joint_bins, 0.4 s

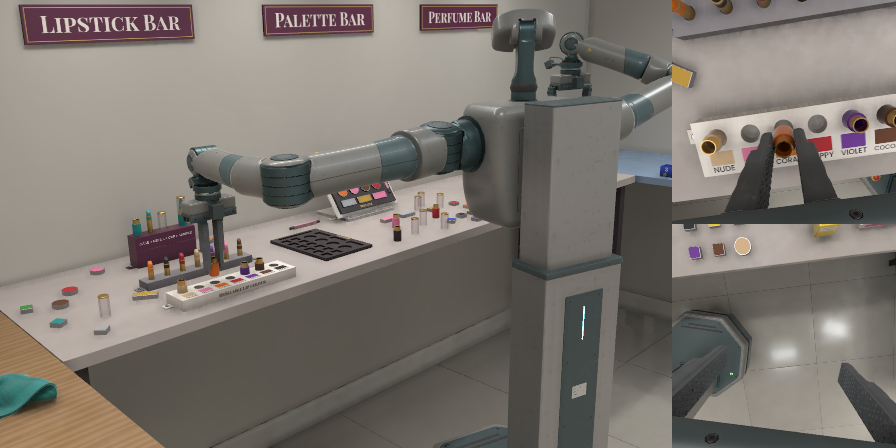R joints 161 80 -131 120 -65 110 -139, 381 -475 308, 0 0 -100, 0 -100 0, 128. L joints 99 105 -98 97 -92 91 8, 326 736 79, 0 0 -100, 26 -97 0, 24. Torso joints 686. Base. Camera -1314 1193 622, 87 -42 -26, -45 -89 -3

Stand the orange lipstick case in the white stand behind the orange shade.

128 128 128 128 128 128 128 255 123 127 120 127 128 115 128 0 128 128 128 128
